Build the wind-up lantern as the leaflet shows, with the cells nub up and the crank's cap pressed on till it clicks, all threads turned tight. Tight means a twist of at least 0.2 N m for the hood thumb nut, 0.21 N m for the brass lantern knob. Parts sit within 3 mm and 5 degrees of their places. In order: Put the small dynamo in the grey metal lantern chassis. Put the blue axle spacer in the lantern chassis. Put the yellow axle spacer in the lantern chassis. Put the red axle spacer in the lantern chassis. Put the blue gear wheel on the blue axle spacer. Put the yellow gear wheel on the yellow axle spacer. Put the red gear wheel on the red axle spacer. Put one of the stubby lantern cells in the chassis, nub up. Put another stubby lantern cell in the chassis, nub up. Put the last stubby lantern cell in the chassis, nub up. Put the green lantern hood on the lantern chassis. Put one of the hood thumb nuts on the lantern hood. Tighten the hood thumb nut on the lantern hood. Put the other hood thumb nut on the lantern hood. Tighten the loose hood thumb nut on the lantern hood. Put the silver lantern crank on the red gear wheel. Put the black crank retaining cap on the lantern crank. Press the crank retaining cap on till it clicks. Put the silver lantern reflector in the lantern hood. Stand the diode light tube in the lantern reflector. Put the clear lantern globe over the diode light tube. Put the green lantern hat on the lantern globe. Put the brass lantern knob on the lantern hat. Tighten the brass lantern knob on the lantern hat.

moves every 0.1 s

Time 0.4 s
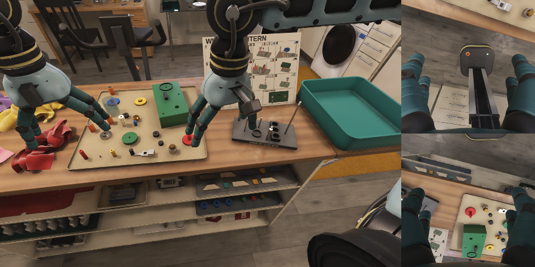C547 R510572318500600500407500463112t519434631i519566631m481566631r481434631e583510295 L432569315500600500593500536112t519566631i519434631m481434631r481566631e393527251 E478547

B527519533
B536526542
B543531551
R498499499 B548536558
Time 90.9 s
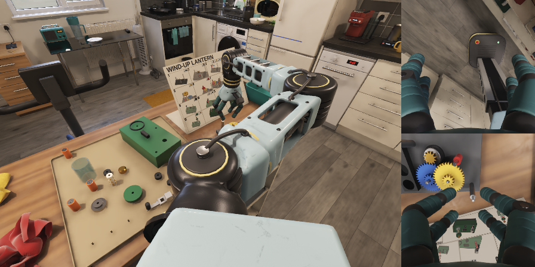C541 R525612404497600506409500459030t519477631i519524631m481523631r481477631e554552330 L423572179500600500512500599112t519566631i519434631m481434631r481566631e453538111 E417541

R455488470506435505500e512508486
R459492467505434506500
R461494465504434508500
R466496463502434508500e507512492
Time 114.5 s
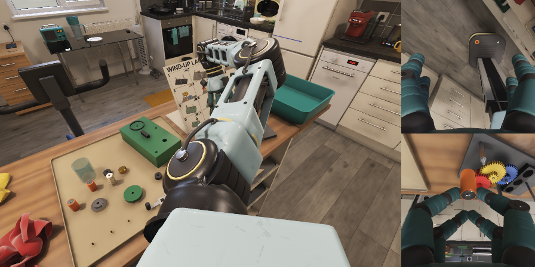C541 R523603399529590468574501568017t519484631i519517631m481506630r481495630e532541345 L423572178500600500512500599112t519566631i519434631m481434631r481566631e453538111 E417541

R579508530501462499500
R576512531501462499500
R571516530501464499500e508515499
R558521525501470499500
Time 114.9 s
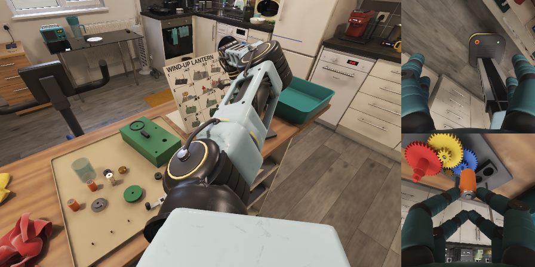C541 R550608410540590483536501593017t519484631i519517631m481506630r481495630e534543344 L423572178500600500512500599112t519566631i519434631m481434631r481566631e453538111 E417541

R543525519501478499500
R525527512501487499500
R512526506501493499500
R504518502
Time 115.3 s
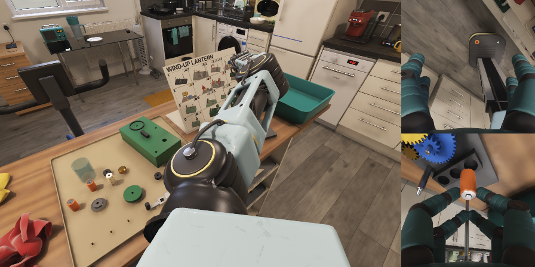C541 R561616415542590491518501598017t519484631i519517631m481506630r481495630e533549345 L423572178500600500512500599112t519566631i519434631m481434631r481566631e453538111 E417541

hold
hold
hold
hold
R501502500
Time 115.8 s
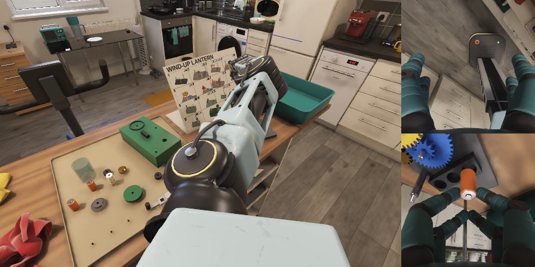C541 R561619415543590492517500599017t519484631i519517631m481506630r481495630e533550346 L423572178500600500512500599112t519566631i519434631m481434631r481566631e453538111 E417541

R501505501
R500505502
hold
R500500500
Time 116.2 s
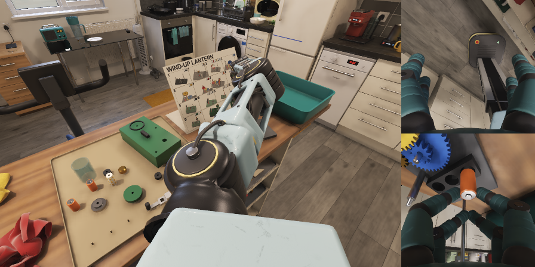C541 R561620416543590492517500598017t519484631i519517631m481506630r481495630e532552346 L423572178500600500512500599112t519566631i519434631m481434631r481566631e453538111 E417541

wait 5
R499499499
hold
hold
hold
hold
R501500498
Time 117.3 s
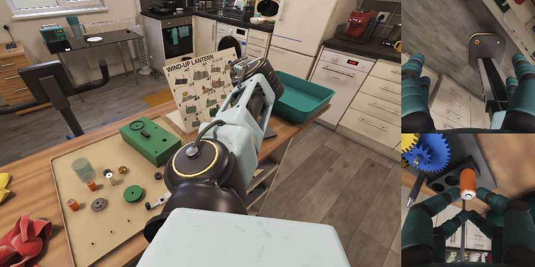C541 R561620416543590492517500599017t519484631i519517631m481506630r481495630e532551346 L423572178500600500512500599112t519566631i519434631m481434631r481566631e453538111 E417541

hold
R501502498
R501503498
R501505498
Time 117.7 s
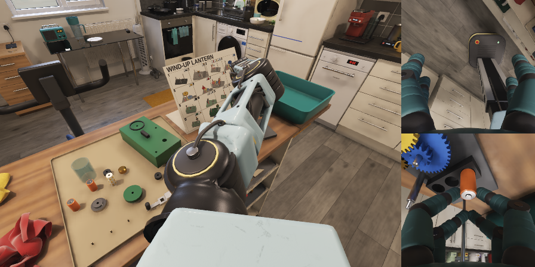C541 R561621416543590492517500599017t519484631i519517631m481506630r481495630e532552346 L423572178500600500512500599112t519566631i519434631m481434631r481566631e453538111 E417541

R500505499
R500505499
R500505499
R501505499
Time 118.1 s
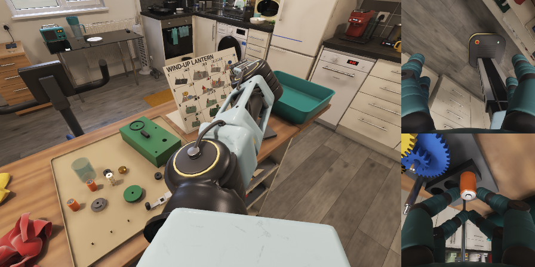C541 R561623416543590492517500599017t519484631i519517631m481506630r481495630e532553347 L423572178500600500512500599112t519566631i519434631m481434631r481566631e453538111 E417541

R501505498
R500505499
R500504499
R500503499
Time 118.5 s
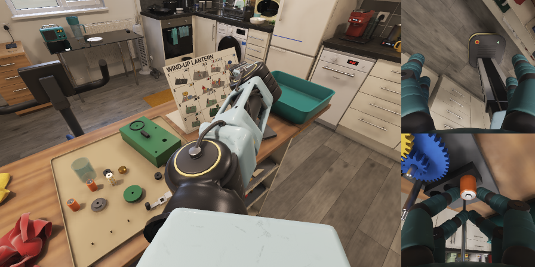C541 R561625416543590492517500599017t519484631i519517631m481506630r481495630e531554347 L423572178500600500512500599112t519566631i519434631m481434631r481566631e453538111 E417541

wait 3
Rt500508497i500488496m500490495r500510495
Rt500503499i500496499m500496498r500504498
Rt500499500i500501500m500501500r500499500
Rt500497500i500503500m500503500r500497500
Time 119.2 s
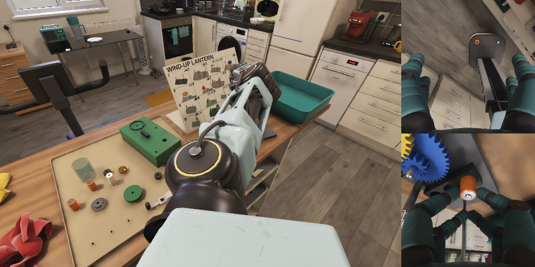C541 R561625416543590492517500599019t519483631i519518631m481507630r481494630e531554347 L423572179500600500512500599112t519566631i519434631m481434631r481566631e453538111 E417541

Rt500495500i500505500m500505500r500495500
Rt500491500i500509500m500514500r500485500
Rt500494500i500505500
Rt500499500i500501500m500511500
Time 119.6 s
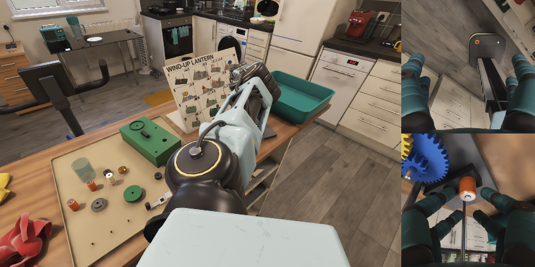C541 R561626416543590492517500599032t519476631i519524631m481515631r481485631e531554347 L423572178500600500512500599112t519566631i519434631m481434631r481566631e453538111 E417541

R501497498t500499500i500501500m500508500r500492500
R499487499
R495476498501499500500i500501500
R481470495501497501500
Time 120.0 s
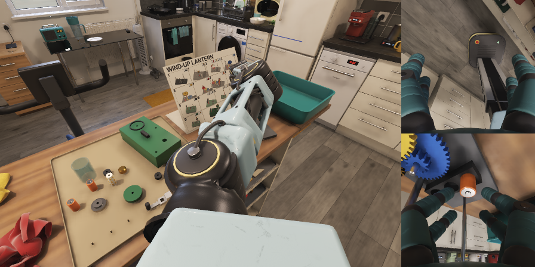C541 R561624416543590492517500599035t519475631i519525631m481524631r481475631e532552346 L423572178500600500512500599112t519566631i519434631m481434631r481566631e453538111 E417541

R464469492501494503500
R444473487500491504500e515472486
R430477483500488505500
R422483479500486506500
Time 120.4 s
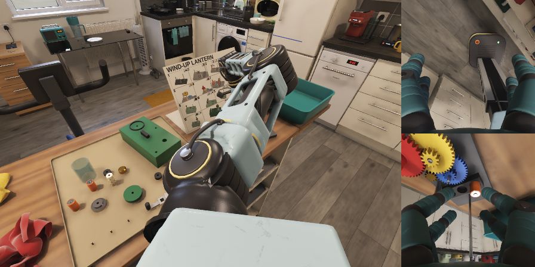C541 R546614413540591497509500600035t519474631i519526631m481525631r481474631e537543343 L423572178500600500512500599112t519566631i519434631m481434631r481566631e453538111 E417541

R419487476500486506500
R419490472499486507500e502490496
R419492469499486507500e499495499
R420494467498485507500e497499501
